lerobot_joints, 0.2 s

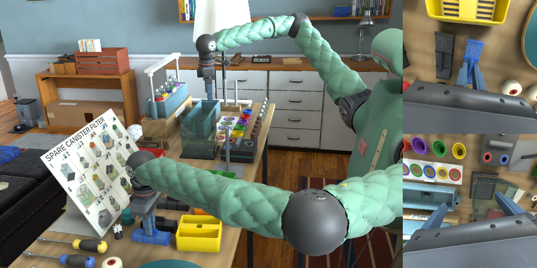R joints -16 120 25 111 -61 85 -149, 640 -476 247, 0 0 -100, 0 100 0, 110. L joints 102 35 -103 88 -81 84 -149, 879 158 41, 0 0 -100, 34 94 0, 13. Torso joints 594. Base. Camera 755 1066 717, -4 -92 -39, -100 7 -5
{"right_j1.pos": -16.2, "right_j2.pos": 120.4, "right_j3.pos": 25.5, "right_j4.pos": 110.7, "right_j5.pos": -60.6, "right_j6.pos": 85.4, "right_j7.pos": -149.3, "right_grip.pos": 100, "left_j1.pos": 101.7, "left_j2.pos": 35.0, "left_j3.pos": -103.0, "left_j4.pos": 87.5, "left_j5.pos": -80.7, "left_j6.pos": 83.9, "left_j7.pos": -148.9, "left_grip.pos": 11, "t1.pos": 594.3, "forward.pos": 0.0, "left.pos": 0.0, "turn_left.pos": 0.0}

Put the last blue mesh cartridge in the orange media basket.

{"right_j1.pos": -16.2, "right_j2.pos": 120.5, "right_j3.pos": 25.5, "right_j4.pos": 110.7, "right_j5.pos": -60.6, "right_j6.pos": 85.4, "right_j7.pos": -149.3, "right_grip.pos": 100, "left_j1.pos": 101.7, "left_j2.pos": 34.9, "left_j3.pos": -103.0, "left_j4.pos": 87.5, "left_j5.pos": -80.7, "left_j6.pos": 83.9, "left_j7.pos": -149.0, "left_grip.pos": 0, "t1.pos": 594.3, "forward.pos": 0.0, "left.pos": 0.0, "turn_left.pos": 0.0}
